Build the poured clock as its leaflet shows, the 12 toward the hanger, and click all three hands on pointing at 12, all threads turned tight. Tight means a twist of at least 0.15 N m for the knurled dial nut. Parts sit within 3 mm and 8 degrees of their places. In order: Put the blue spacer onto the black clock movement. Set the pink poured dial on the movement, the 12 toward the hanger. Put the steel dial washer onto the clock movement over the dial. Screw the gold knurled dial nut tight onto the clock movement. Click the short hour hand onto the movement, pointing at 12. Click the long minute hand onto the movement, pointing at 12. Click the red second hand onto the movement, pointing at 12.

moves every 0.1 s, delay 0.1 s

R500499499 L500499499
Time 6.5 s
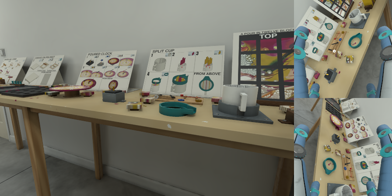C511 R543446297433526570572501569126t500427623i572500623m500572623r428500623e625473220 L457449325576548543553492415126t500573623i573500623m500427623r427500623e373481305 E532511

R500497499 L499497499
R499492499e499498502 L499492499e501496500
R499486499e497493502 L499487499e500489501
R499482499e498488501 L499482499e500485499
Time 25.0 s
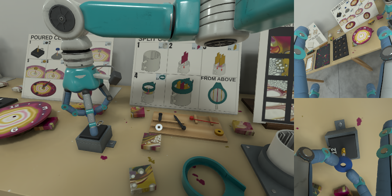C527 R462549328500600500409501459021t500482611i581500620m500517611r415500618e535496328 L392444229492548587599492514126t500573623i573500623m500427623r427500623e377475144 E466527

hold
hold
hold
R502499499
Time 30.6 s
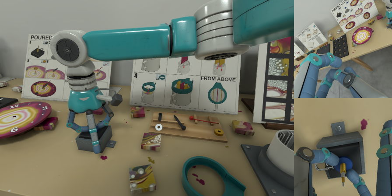C527 R462562328500600500409500459021t500482611i581500620m500517611r415500618e535502325 L392444229492548587599492514000t500483615i511500610m500476618r489500610e377475144 E466527

Lt500506502i505500496m500498489r495500496
Lt500504501i503500498r497500498
Lt500500499m500501500
Lt500502498m500508502
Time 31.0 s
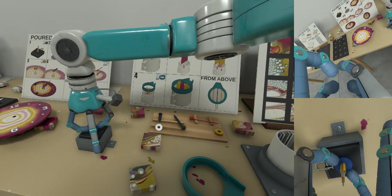C527 R462562328500600500409500459021t500482611i581500620m500517611r415500618e535502325 L392444229492548587599492514003t500498622i519500593m500482592r481500593e377475144 E466527

Lt500516503i500500499r500500499
Lt500517504m500509502
Lt500517503m500509501
Lt500517501m500509501
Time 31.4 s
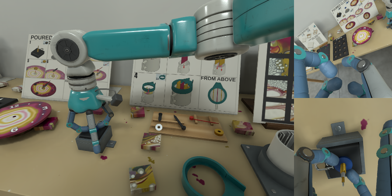C527 R462562328500600500409500459021t500482611i581500620m500517611r415500618e535502325 L392444229492548587599492514008t500510624i520500591m500489594r480500591e377475144 E466527

Lt500516500m500508501
Lt500509499m500505503
Lt500502497m500502504
Lt500497497m500500506
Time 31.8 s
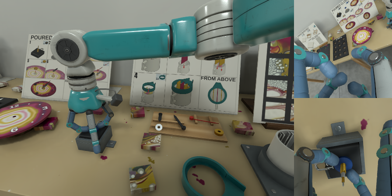C527 R462562328500600500409500459021t500482611i581500620m500517611r415500618e535502325 L392444229492548587599492514017t500528625i519500591m500498596r481500591e377475144 E466527

Lt500496496m500499506
Lm500498506
Lm500498506
Lm500498506
Lm500497506
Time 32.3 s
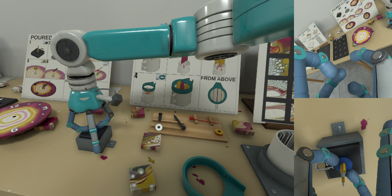C527 R462562328500600500409500459021t500482611i581500620m500517611r415500618e535502325 L392444229492548587599492514014t500524620i519500591m500496606r481500591e377475144 E466527

Lt500500501m500497506
Rt500503499i503500498m500493496r501500500 L501498499t500501501m500496506
Lt500501501m500496506
L501498499t500501501m500496505
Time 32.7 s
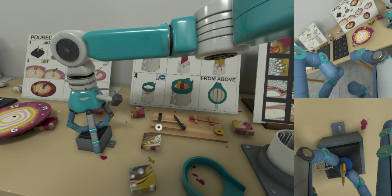C527 R462562328500600500409500459021t500482611i581500620m500517611r417500618e535502325 L392444229492548587599492514019t500524621i519500591m500492614r481500591e377475144 E466527

R500499500 Lt500501501m500495505
Lm500495505
Rt500502499i502500499m500496498r497500498 Lm500495505
Rt500501500i501500500m500499500r499500499 Lm500496504
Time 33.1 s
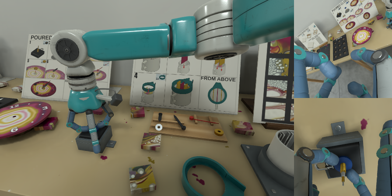C527 R462562328500600500409500459021t500482611i581500620m500516611r420500621e534502325 L392443229492548587599492514026t500525622i519500591m500486620r481500591e377475144 E466527

Rt500499500m500501500 Lm500498502
Rt500497500m500503500r499500499
Rt500496500m500504500
Rt500494500i505500497m500507500r491500495
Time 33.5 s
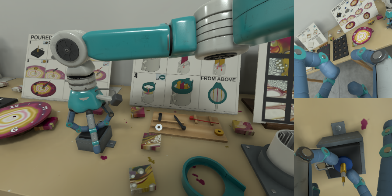C527 R462562328500600500409500459024t500480611i581500620m500518611r423500622e534502325 L392443229492548587599492514029t500525622i519500591m500483623r481500591e377475144 E466527

Ri509500494r486500491
Ri510500492r488500492
Ri508500494r487500491
Ri506500495
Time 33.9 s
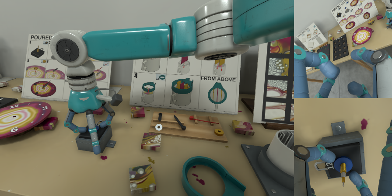C527 R462562328500600500409500459034t500476611i589500615m500524611r412500616e534502325 L392443229492548587599492514029t500525622i519500591m500483623r481500591e377475144 E466527

Ri506500495
Ri503500497r497500497 Le496504508
Ri503500497r497500497 Le493508514
Ri503500497m500501500r497500497 Le492509517
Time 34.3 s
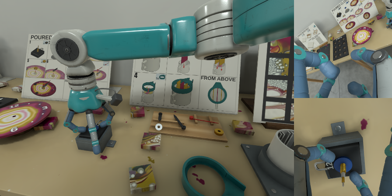C527 R462562328500600500409500459035t500475611i593500612m500524611r407500612e534502325 L392443229492548587599492514029t500525622i519500591m500483623r481500591e376475145 E466527

Ri502500498 L500499499e493507518
R501499499i504500496 Le493508518
R501487500 L499507509497497497500e495502513
R502472501500500501500 L498520523494494493500
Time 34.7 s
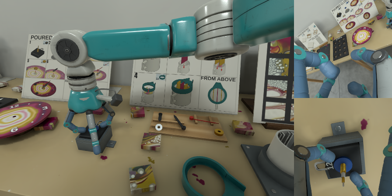C527 R462561328500600500409500459036t500475611i592500612m500525611r408500612e535502325 L392444229492549587599492514029t500525622i519500591m500483623r481500591e373479153 E466527

R507465503504500505500 L497530533491491491500
R515464506509500510500 L496536540489488490500
R520474509511500512500 L497536542490488490500e497477509
R520486510511500512500 L496535539491488490500e491491527
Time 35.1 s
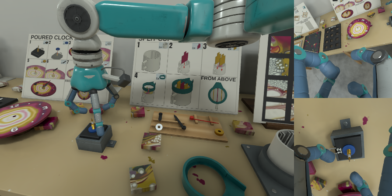C527 R466547330490599510409494459036t500475611i592500612m500525611r408500612e542497330 L390459245487563577593482531029t500525622i519500591m500483623r481500591e373472153 E467527

R520493511512500512500 L495537538492487490500e487512547
R527494514513500512500 L497541539493485489500e488523552
R536493517513501511500 L502545539496484488500e494523544
R543490521511501506500 L507548535500484487500e499530533
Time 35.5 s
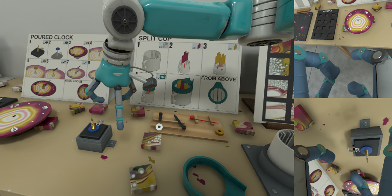C527 R477543337472592527411486457036t500475611i592500612m500525611r408500612e561496333 L389477262483573566581472552029t500525622i519500591m500483623r481500591e369474170 E467527

R545489523508501501500 L509548530503484487500
R540490521505501498500 L507545526504486488500e510553530
R536491520504501497500 L507540523504487489500e522572536
R535492520504501497500 L507543525504486488500e537582538
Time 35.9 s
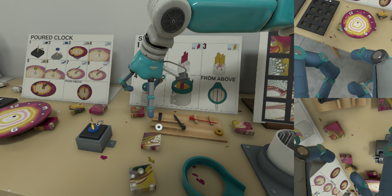C527 R495540347471588538410489457036t500475611i592500612m500525611r408500612e581491332 L393498275483574565561456566029t500525622i519500591m500483623r481500591e370491185 E466527

R535491519504501497500 L508547528504485486500e548577533
R532493516503501497500 L508551531505484485500e554568524
R524494512502501497500 L506551533507485486500e557556516
R515495508502501498500 L505551535508485486500e558547512
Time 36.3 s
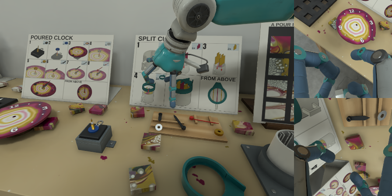C527 R509537355475587543409495458036t500475611i592500612m500525611r408500612e594485329 L396519288484574566533441574029t500525622i519500591m500483623r481500591e390524199 E466527

L503549536510486485500e563540514
L502546535510487486500e567532516
L502543532509488487500e565521519
L502535526507491489500e552510517
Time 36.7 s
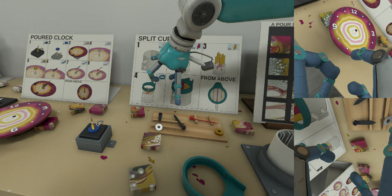C527 R512536356477586544409497459036t500475611i592500612m500525611r408500612e597483328 L398541304486568572503428569029t500525622i519500591m500483623r481500591e417542206 E466527

L502526520506493491500e537503514
L501515513504496495500e522500509
hold
hold
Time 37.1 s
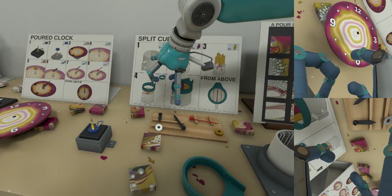C527 R511536356477586544409497459036t500475611i592500612m500525611r408500612e596483328 L398551312487565575489424564029t500525622i519500591m500483623r481500591e434545212 E466527

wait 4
L500498500
hold
hold
L501500499
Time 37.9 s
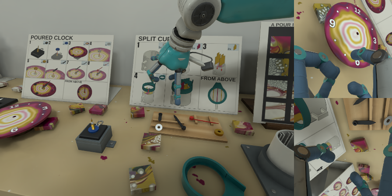C527 R511537356477587544409497459036t500475611i592500612m500525611r408500612e596483328 L398551312487564575489423563029t500525622i519500591m500483623r481500591e435545212 E466527

L508510498e518503499
L515522498e528505497
L512527501e518504496
L503525507500499500500e503501498
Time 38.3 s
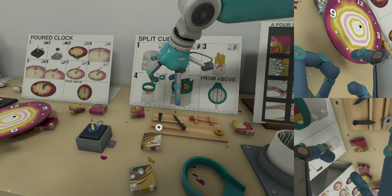C527 R511537356477587544409497459036t500475611i592500612m500525611r408500612e596483328 L402557312487564576489423563029t500525622i519500591m500483623r481500591e441546212 E466527

L498515516e490496506
L496504524
L495499527
L496498525
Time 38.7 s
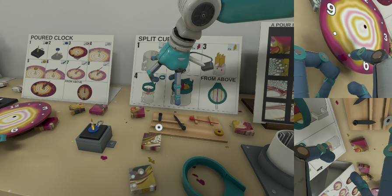C527 R511537356477586544409497459036t500475611i592500612m500525611r408500612e597483328 L401563320486564575489423563029t500525622i519500591m500483623r481500591e439544214 E466527

L497499519e497489518
L498501513
L499502507
L500502502
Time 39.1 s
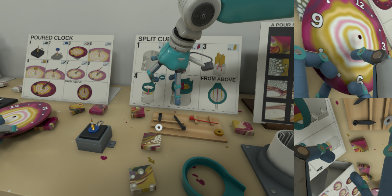C527 R511537356477587544409497459036t500475611i592500612m500525611r408500612e596483328 L399564328486564575489424563029t500525622i519500591m500483623r481500591e437539222 E466527

L500501500
hold
hold
hold
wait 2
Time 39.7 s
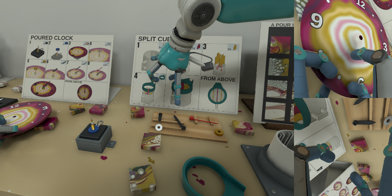C527 R511537356477587544409497459036t500475611i592500612m500525611r408500612e596483328 L399565328486564575489423563029t500525622i519500591m500483623r481500591e436539223 E466527

L501500499
hold
hold
hold
Lm500515494
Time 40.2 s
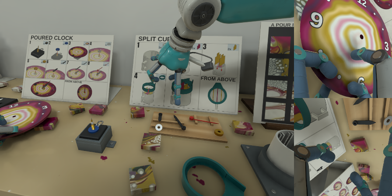C527 R511537356477587544409497459036t500475611i592500612m500525611r408500612e596483328 L399565328486564575489423563029t500525622i519500591m500483623r481500591e436539223 E466527

Lm500519489
Lm500519489
Lm500517487
Lm500517486
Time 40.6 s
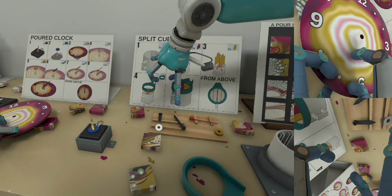C527 R511537356477587544409497459036t500475611i592500612m500525611r408500612e597483328 L400565328486564575489424563017t500525622i519500591m500495618r481500591e437539223 E466527

hold
Lm500516487
hold
hold
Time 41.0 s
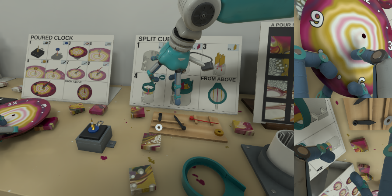C527 R511537356477587544409497459036t500475611i592500612m500525611r408500612e597483328 L400565328486565575489424564015t500525622i519500591m500497617r481500591e437539223 E466527

hold
hold
L500497499
hold
L500497499
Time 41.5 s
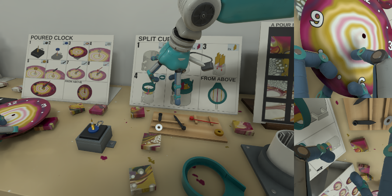C527 R511537356477587544409497459036t500475611i592500612m500525611r408500612e597483328 L399565328486565575489424564015t500525622i519500591m500497617r481500591e436539223 E466527

hold
hold
L501495500
L501490499
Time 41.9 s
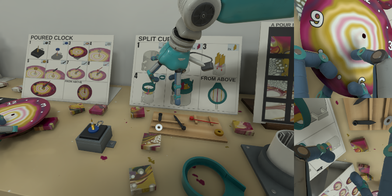C527 R511537356477587544409497459036t500475611i592500612m500525611r408500612e597483328 L399565328486565575489424564015t500525622i519500591m500497617r481500591e436539223 E466527

L502481499500501500500
L505475498500502500500
L518475495499509500500
L533481491498516500500
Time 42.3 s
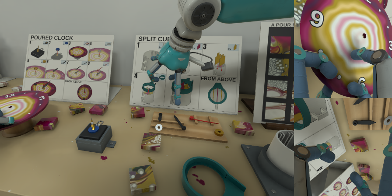C527 R511537356477587544409497459036t500475611i592500612m500525611r408500612e597483328 L401557328488565575491424564015t500525622i519500591m500497617r481500591e437538224 E466527

L541486489498520500500
L544490489498521500500e496505492
L544491490497521500500e493504493
L544492489497521500500e497502497
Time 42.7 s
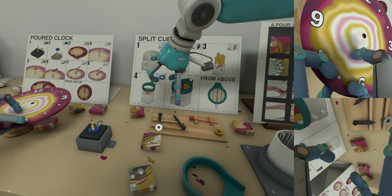C527 R511537356477587544409497459036t500475611i592500612m500525611r408500612e596483328 L420552323511568572511427567015t500525622i519500591m500497617r481500591e437540221 E466527

L544492489498521500500
L544492489499521500500
L543492490498521501500
L540493491498519501500e497498503
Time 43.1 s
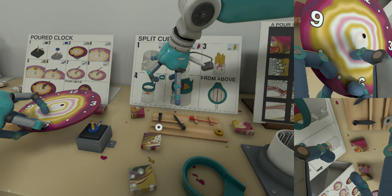C527 R511536356477587544409497459036t500475611i592500612m500525611r408500612e596483328 L440549318532571563532429563015t500525622i519500591m500497617r481500591e437541220 E466527

L530498493499514500500e496499500
L518504495500509500500
L509504497500505499500
hold
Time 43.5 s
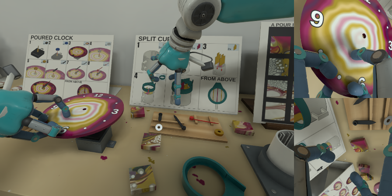C527 R511536356477586544409497459036t500475611i592500612m500525611r408500612e597483328 L451550315543572554545431557015t500525622i519500591m500497617r481500591e437540221 E466527

hold
hold
hold
hold
L502500499
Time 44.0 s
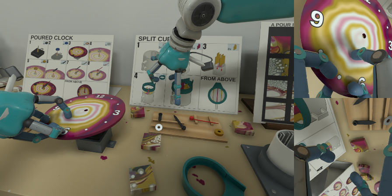C527 R511537356477587544409497459036t500475611i592500612m500525611r408500612e597483328 L452550315544572554545431557015t500525622i519500591m500497617r481500591e437540221 E466527

L503501498
L504502497
L504502497500500501500
L504502498e499502497
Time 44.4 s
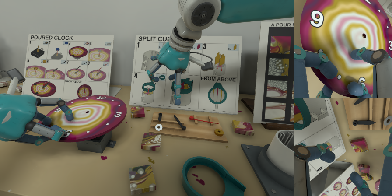C527 R511537356477587544409497459036t500475611i592500612m500525611r408500612e596483328 L453551315543572554545431557015t500525622i519500591m500497617r481500591e438541220 E466527

L503502498e495502497
L502503498e496502496
L501504499
L500504499
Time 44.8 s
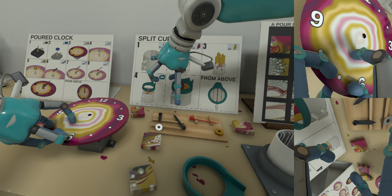C527 R511536356477587544409497459036t500475611i592500612m500525611r408500612e597483328 L454553314543573554545431557015t500525622i519500591m500497617r481500591e437541219 E466527

L500504499
L500504499
L500504499
L500503500
